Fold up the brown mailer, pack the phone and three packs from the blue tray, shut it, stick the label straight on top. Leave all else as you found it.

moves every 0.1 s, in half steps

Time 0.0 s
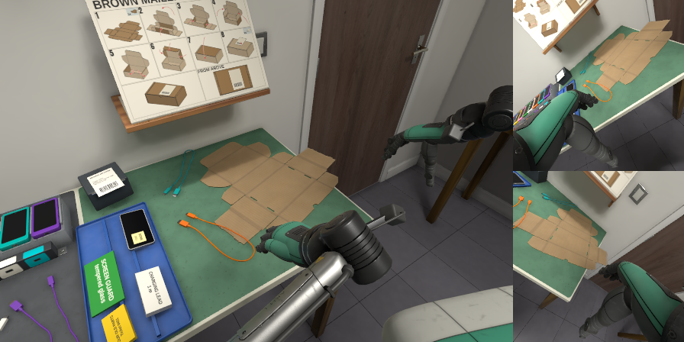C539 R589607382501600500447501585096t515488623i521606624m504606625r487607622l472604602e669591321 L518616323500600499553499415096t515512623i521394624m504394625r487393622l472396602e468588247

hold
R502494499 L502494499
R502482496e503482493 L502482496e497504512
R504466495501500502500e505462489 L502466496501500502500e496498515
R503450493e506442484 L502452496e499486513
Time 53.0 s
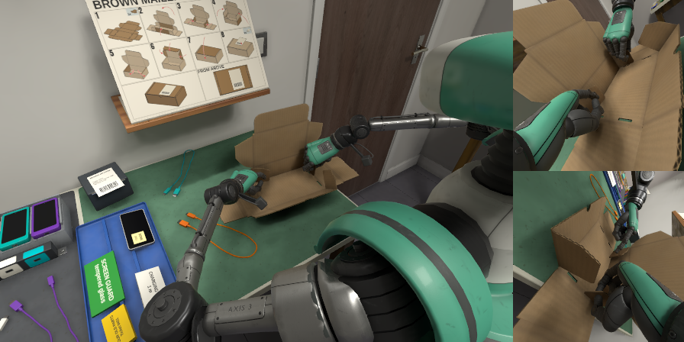C539 R546657442483590540408500460000t517536606i520549608m506546560r490543556l478541551e656597420 L496660416515593535463538415000t533422594i529389621m506460564r490462559l478462555e470613297

L451502456497514500500i500500499
L433502465499516498500
L426502476499516498500i500501500
L426500482500516500500e499498506
L429496480498516501500
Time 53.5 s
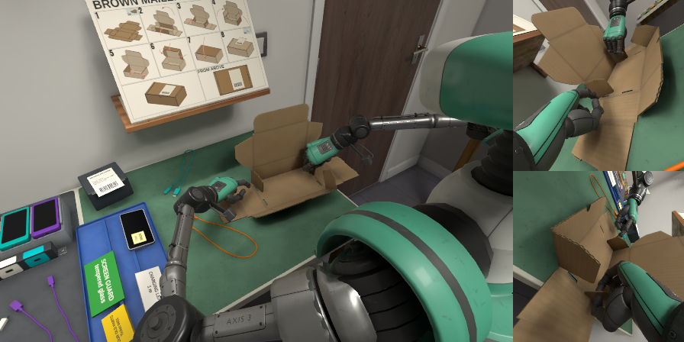C539 R546657442483590540408500460000t517536606i520550608m506546560r490543556l478541551e656597420 L481660407519593532453537420000t533422594i528390621m506460564r490462559l478462555e470613293

L440492464497520502500
L456492445495524504500
L474496433494528505500
L491504430492528506500
L507510431492526506500
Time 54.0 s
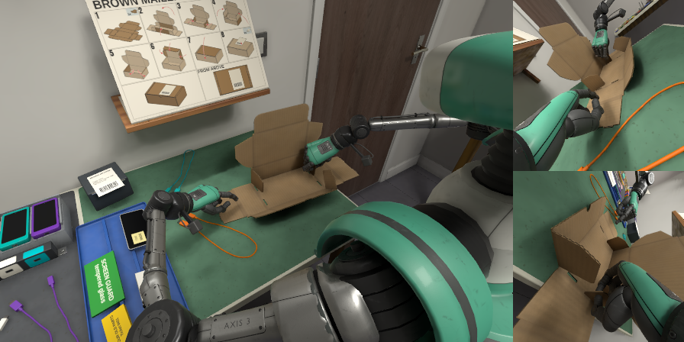C539 R546657442483590540408500460000t517536606i520549608m506546560r490543556l478541551e656597420 L471658393522594525436533431000t533422594i528390621m506460564r490462559l478462555e469610289

L521518433490524507500
L532524442490520507500
L541526454494516505500
L547514486496512501500e500494490
L547498521500508497500e498504514
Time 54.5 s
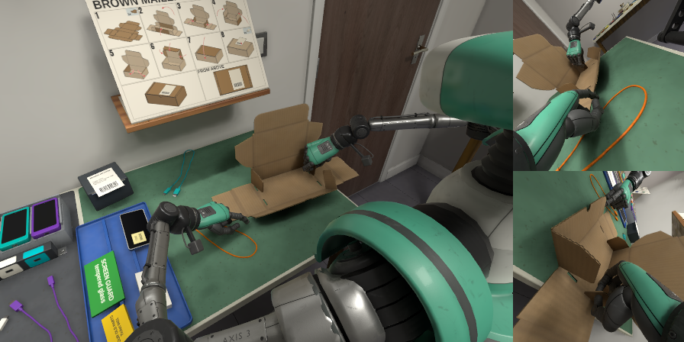C539 R546657442483590540408500460000t517536606i520550608m506546560r490543556l478541551e656597420 L480663379521596516424526440000t533422594i528390621m506460564r490462559l478462555e469607281

L529476551504508492500
L507468561508512487500
L506464567510516483500i501497499
L521470566512518482500
L542480561508518487500i500497499
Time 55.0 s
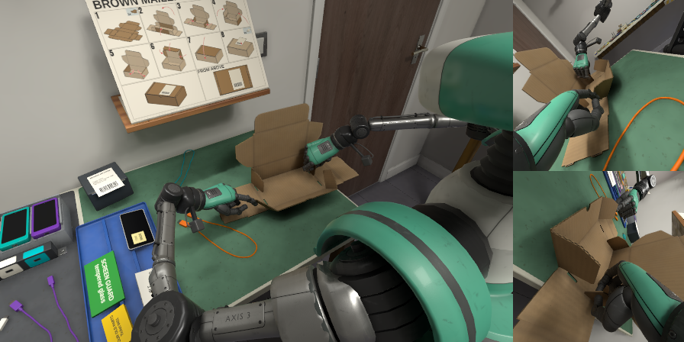C539 R546657442483590540408500460000t516536606i520550608m506546560r490543556l478541551e656597420 L485656393533592520421539452000t533422594i529392622m506460564r490462559l478462555e470613296

L556488551504518492500i500497499
L566504534500516497500
L568518520500512500500e511512522
L556528506500510500500e507510510
L539526499500506500500
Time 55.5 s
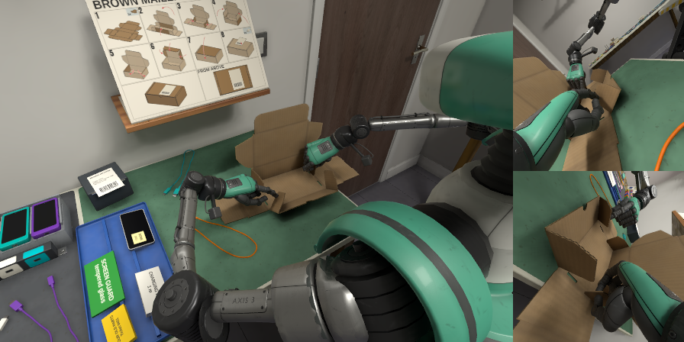C539 R546657442483590540408500460000t516536606i520549608m506546560r490543556l478541551e656597420 L501657400538591517417542463000t533422594i528390621m506460564r490462559l478462555e473616305

L522518496500504500500
L507508500i501499500
hold
Li501500500
hold
L500496503
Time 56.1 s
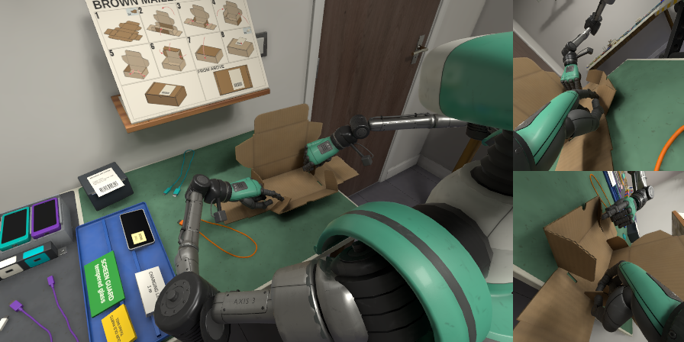C539 R546657442483590540408500460000t516536606i520549608m506546560r490543556l478541551e656597420 L503659400539591517417542465000t533422594i529388621m506460564r490462559l478462555e473618305

L500486503i500501500
L500472503i500502501
L500460503
L504454502495500496500
L516454501486500488500
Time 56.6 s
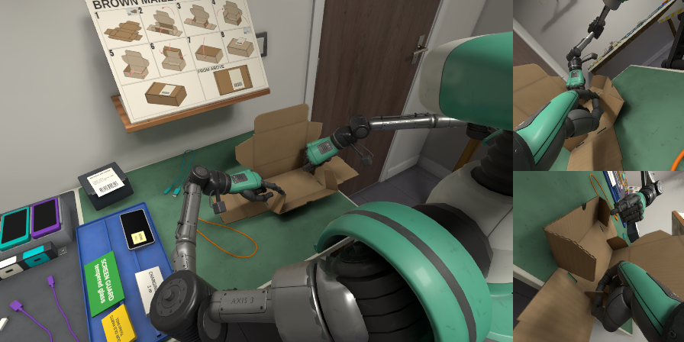C539 R546657442483590540408500460000t516536606i520549608m506546560r490543556l478541551e656597420 L504650399540590515417543464000t533422594i529390622m506460564r490462559l478462555e472615305

L526464501481500484500
L527478503481500484500
L520490503485500489500
hold
L501502502498498497500
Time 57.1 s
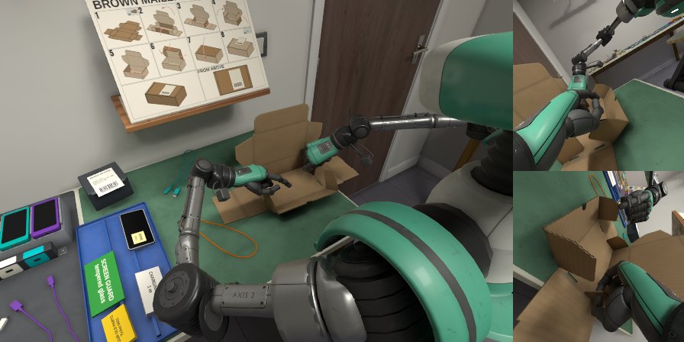C539 R546657442483590540408500460000t516536606i520549608m506546560r490543556l478541551e656597420 L509646399549587504421546458000t533422594i529390622m506460564r490462559l478462555e472615308

hold
hold
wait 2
Li500498499
Lt509496500i500490495m500504512r500500502
Lt517488495i499482490m499484548r499499531l500502512
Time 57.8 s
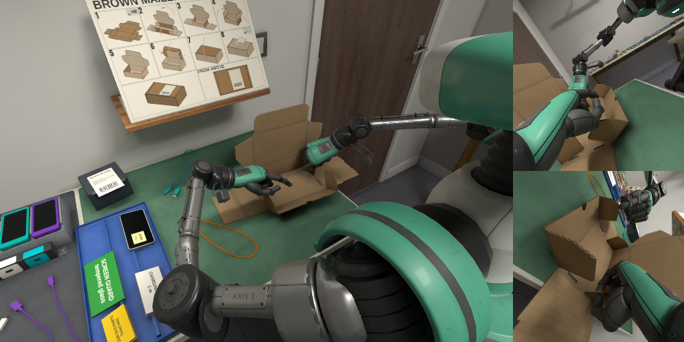C539 R546657442483590540408500460000t516536606i520549608m506546560r490543556l478541551e656597420 L509646399549587505422546458000t538420595i529384619m506463571r490463560l478462555e473615307

Lt520482488i498473481m499430560r496461561l494485541
Lt516480481i497479484m499391529r493403543l485442546
Lt506485483i498488489m500401492r493395507l480416518
Lt500491489i499495494r496431479l486434494
Li500496495m500484486l495467482
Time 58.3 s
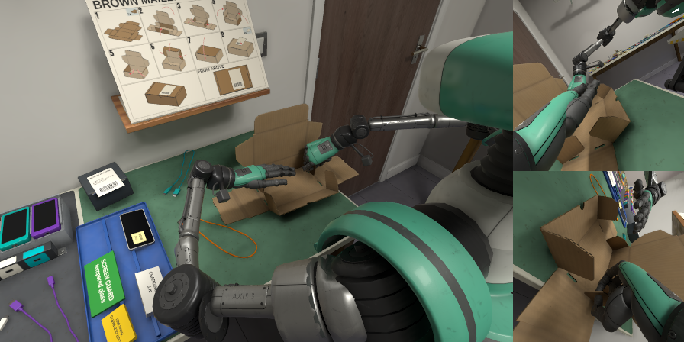C539 R546657442483590540408500460000t516536606i520549608m506546560r490543556l478541551e656597420 L509646399549587505422546458027t556397575i526360600m505350605r483359602l459385592e473615307

Lt499498497m500495495r500494493l500489490
Lt500499500
hold
Lt500501502
Lt500500501
L503510500
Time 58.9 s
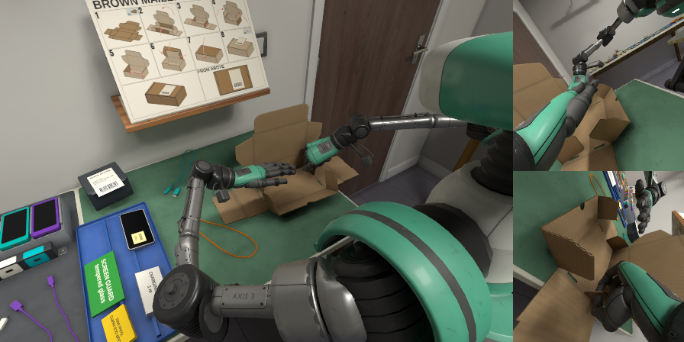C539 R546657442483590540408500460000t516536606i520549608m506546560r490543556l478541551e656597420 L509646399549587505422546458029t556396575i526357597m505346602r483356597l460377585e473615307

L506522498500498500500
L508538494498496501500t501500500
L511546492497494500500t499499500e503508483
L510546493t499500500
L506542498500498500500t501500500
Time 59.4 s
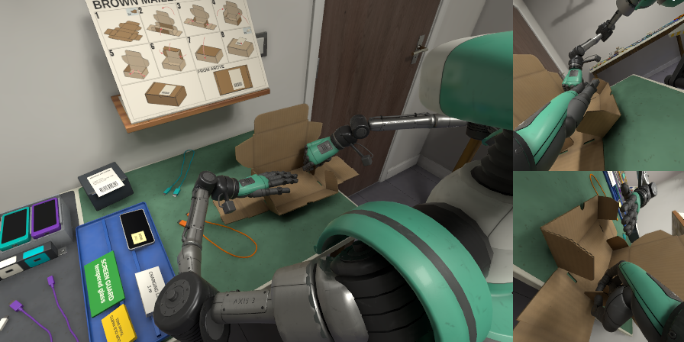C539 R546657442483590540408500460000t516536606i520549608m506546560r490543556l478541551e656597420 L512654397549587505423546455030t557396574i526357597m505346602r483356597l460377585e473617305

L501534504t500499500
L497524510t499499500
L493514517
L489506523
L488504528t499500500
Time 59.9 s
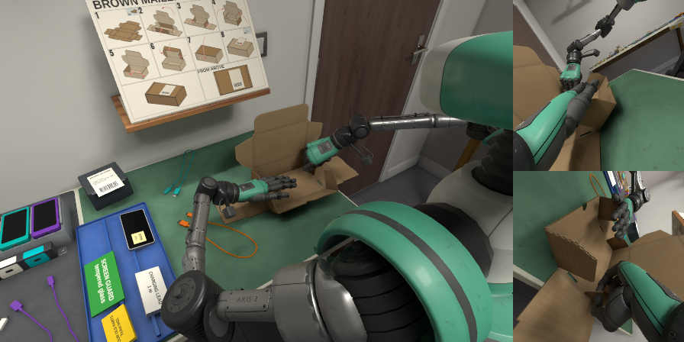C539 R546657442483590540408500460000t516536606i520549608m506546560r490543556l478541551e656597420 L511659399549587506424546455029t557396574i526357597m505346602r483356597l460377585e475620308

L488508528
L488512528
L489516525t498500501
L491520526
L495524523501500502500
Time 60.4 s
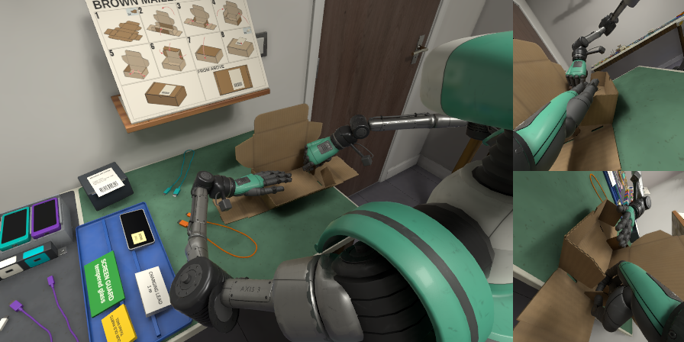C539 R546657442483590540408500460000t516536606i520550608m506546560r490543556l478541551e656597420 L508659406549587506424546455029t556396573i526357597m505346602r483356597l460377585e477620315

L497528520504500502500t498500502
L498532518
L497538517504500505500t498501503
L501540514504500505500t500502503
L501540512505500504500
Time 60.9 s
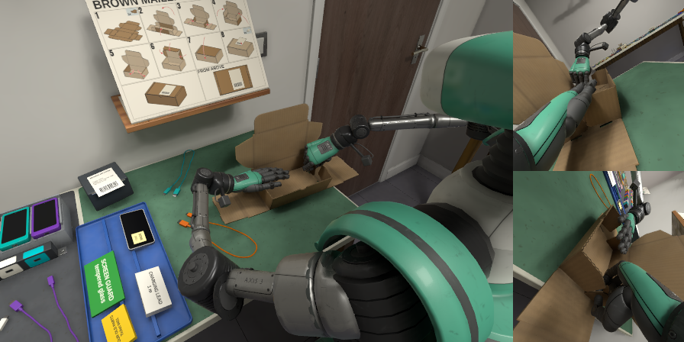C539 R546657442483590540408500460000t516536606i520550608m506546560r490543556l478541551e656597420 L506661411548587508423547456027t551394573i526357597m505346602r483356597l460377585e479620320

L504540505505500504500t503503504
R502524503 L501536502t506504504
hold
Lt505504503
Lt505504503
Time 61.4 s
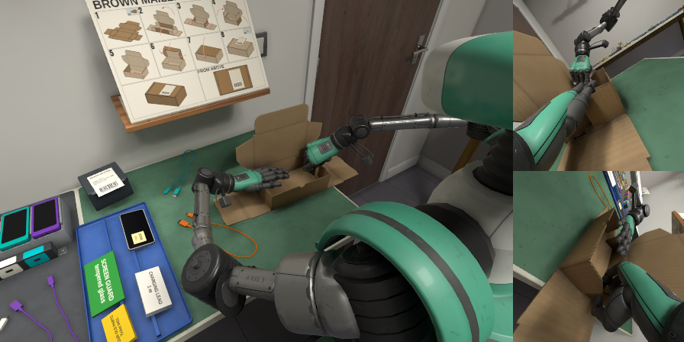C539 R546657442483590540408500460000t516536606i520550608m506546560r490543556l478541551e656597420 L507662413548587510423547457027t550394574i526357597m505346602r483356597l460377585e480620321

hold
Lt510505503l500501501
Rt504520487i504483486 Lt511505502
R502522503t502510495i502491494m500500501 Lt512506502
R502516503t500499500i500499500 Lt510506503
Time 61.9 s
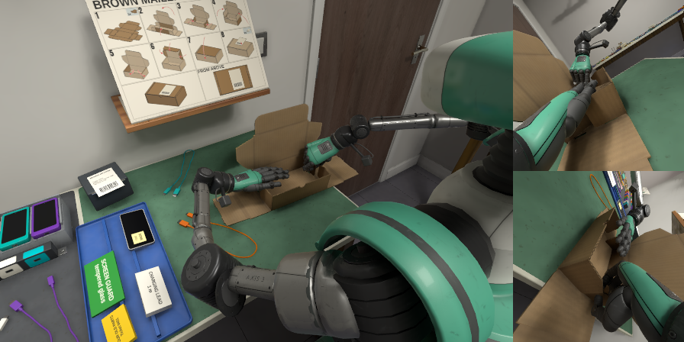C539 R546657442483590540408500460000t516536606i519550608m506546560r490543556l478541551e656597420 L506662413548587509423547457028t552395574i526357597m505346602r483356597l461377585e480620321

R502512503i500501500 Lt510506503l499501501
R500506503t500498500i500502501 Lt511506503
R497502502i500503500
R492498499t501497499i500505500m500499502r500499501l500500501
R486496498t501491501i499512500m500498507r500499502l501498503 Ll499501501
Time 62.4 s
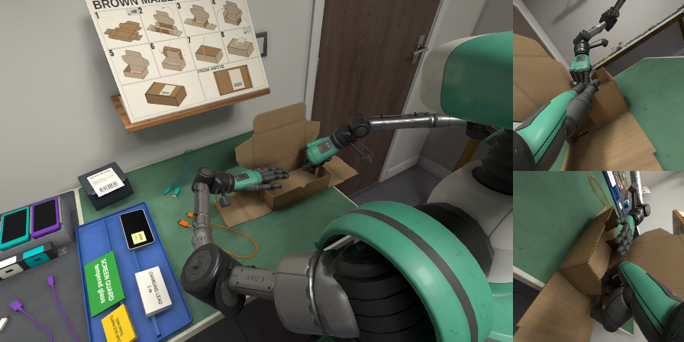C539 R546657442484591539408501460002t516533606i519553608m506546561r490543556l478542551e655597420 L506662413547588510423547457031t558398575i526357597m505346602r483356597l460377585e480620321

R483494497t500485500i498516500m500498510r500498506l501498505 Lt507504502
R486490498t498486501i497518500m500498508r500499504l500499503 Ll499501501
R492486499t499490501i498513500m500500506l500500502
R496466501t500497500m500500504r500498503l500500502 Lt502502502
R498440501t501501499m500500503r500498503e505472504 Lt500501501
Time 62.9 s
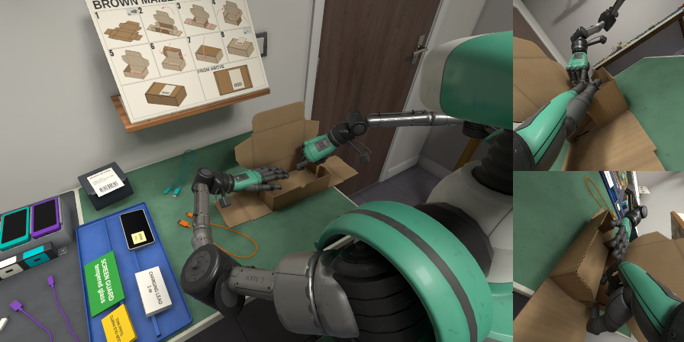C539 R544653441484591539408501460028t516516608i517574608m506544572r490541561l478540556e654596421 L506662413547588511423547457032t561399575i526357597m505346602r483356597l460377585e480620321

R516428508492492496500m500500502r500499503 Lt499501501
R543436516481482491500r500500502l501500502 Lt499500501
R568462523471472487500t500501500i500500499 Lt498500501
R582488525462466485500r500501502 L504530495t496499501l500502502
R587508526460462485500l500500501 Lt502501501
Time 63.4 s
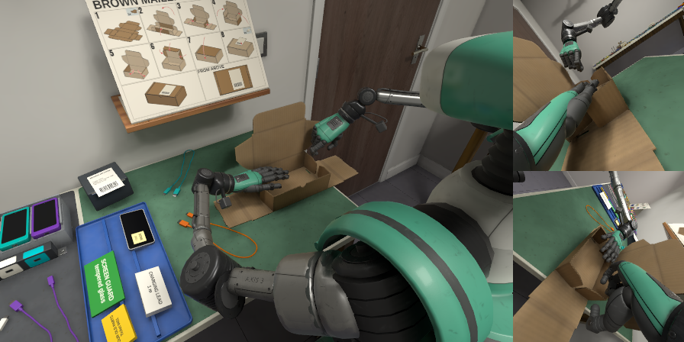C539 R556640443486597520416499446026t516518607i517575607m506544574r490539565l479539559e658591420 L506662413547588511422547458029t554396575i526357597m505346602r483356597l460377584e480620320

R590514526458460483500 Ll500502503
R585534525465466486500 Lt504502501l501502503
R576564527476476490500 Lt503502501
R560582526485488493500e494520499 Ll500502502
R542574521
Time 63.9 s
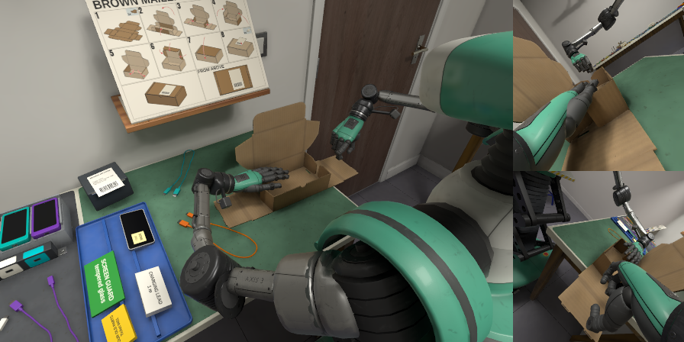C539 R576651448493600493431490428026t516519607i517575607m506544574r490540566l478539559e656595420 L506662413547588512422547458029t555396574i526357597m505346602r483356597l461378586e480620320

R522548514
Lt503502502l500501501
hold
R498502501 Lt503502502
Lt503502501l500501502
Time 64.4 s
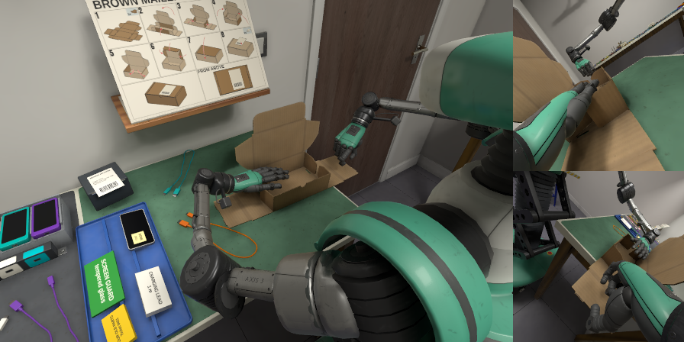C539 R579657449494600492431490428026t516519607i517575607m506544574r490540566l478539559e656597420 L506662413547588512422547458029t556396575i526357597m505346602r483356597l460378585e480621320

Lt504503501
hold
Lt504502501l499501501
Lt505502501
R497502502
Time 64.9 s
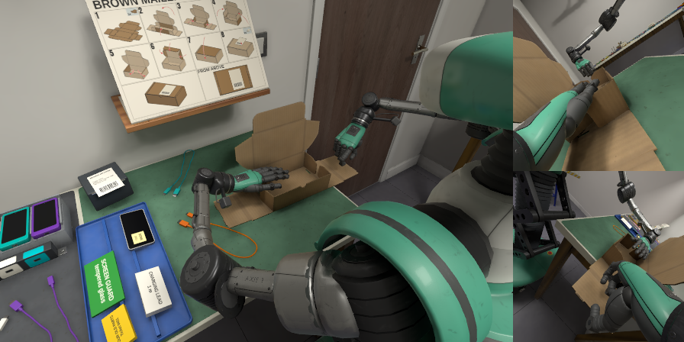C539 R580657449494600492431490428026t516519607i517575607m506544574r490540566l478539559e656597420 L506662413547588512422547458030t557396574i526357597m505346602r483356597l460377585e480620320

R497508502498498501500 Lt502502502
R498516504497498502500
R499526506495496504500 Ll500502502
R498528504495496504500
R494526502495496504500 Ll500502502
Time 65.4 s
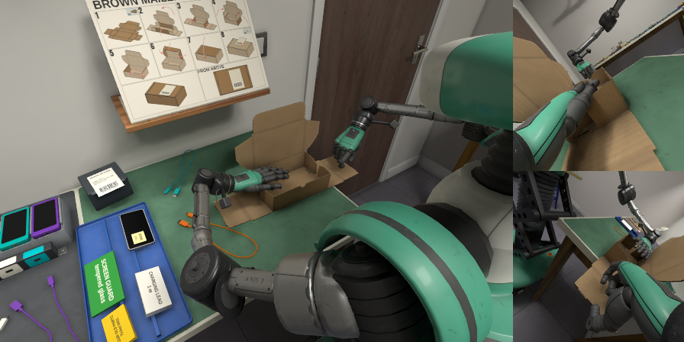C539 R579661450492599489433487427026t516519607i517575607m506544574r490540566l478539559e654599420 L506662413547588512422547458030t557397575i526357597m505346602r483356597l460377585e480621320

R489518498
R485506496 Lt502501501
R487498495 Ll500501502
R488488497
R490480497t498502499 Lt503502501
